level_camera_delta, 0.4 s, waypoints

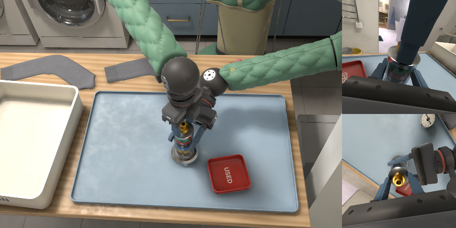R -17 860 568, 0 100 0, 61 0 79, 46. L -24 926 556, -49 26 -84, -86 0 50, 57. Camera 1023, -5 82 58, 100 6 0

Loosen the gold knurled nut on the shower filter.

R500500500500522500500 L500504500500500500490
